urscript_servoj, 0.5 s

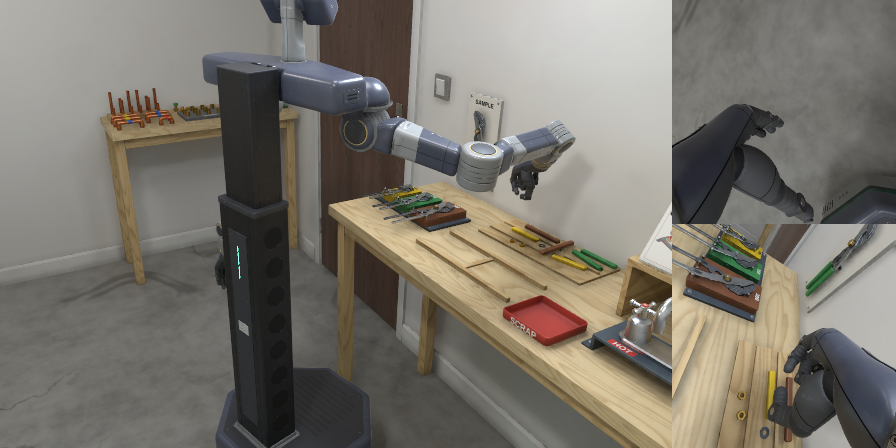R joints 73 82 -84 65 114 -77 -69, 497 -425 997, 0 0 -100, 55 83 0, 9, tips 18 30 107, 18 64 108, 6 43 74, -10 40 66, -21 39 59. L joints 90 12 -5 31 2 -35 -7, 107 468 496, -9 -47 -88, -15 -87 48, 96, tips 15 12 123, 21 -106 124, 4 -106 125, -13 -107 122, -28 -104 102. Torso joints 616. Base. Camera -947 -1185 1612, 63 66 -41, 72 -69 0
servoj([1.2797, 1.4248, -1.4606, 1.1329, 1.9873, -1.3488, -1.1980]) # right
rq_move(231) # right
set_thumb([0.018, 0.030, 0.107]) # right
set_index([0.018, 0.064, 0.108]) # right
set_middle([0.006, 0.043, 0.074]) # right
set_ring([-0.010, 0.040, 0.066]) # right
set_little([-0.021, 0.039, 0.059]) # right
servoj([1.5736, 0.2026, -0.0934, 0.5485, 0.0407, -0.6037, -0.1147]) # left
rq_move(0) # left
set_thumb([0.015, 0.012, 0.123]) # left
set_index([0.021, -0.106, 0.124]) # left
set_middle([0.004, -0.106, 0.125]) # left
set_ring([-0.013, -0.107, 0.122]) # left
set_little([-0.028, -0.104, 0.102]) # left
set_torso([0.616])
set_base([0.000, 0.000, 0.0000])

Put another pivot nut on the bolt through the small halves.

servoj([1.2625, 1.2787, -1.5288, 1.0647, 1.9183, -1.2498, -1.3204]) # right
rq_move(230) # right
set_thumb([0.018, 0.029, 0.107]) # right
set_ring([-0.010, 0.041, 0.065]) # right
servoj([1.5742, 0.2003, -0.0932, 0.5544, 0.0404, -0.6074, -0.1150]) # left
set_base([0.000, 0.000, 0.0004])
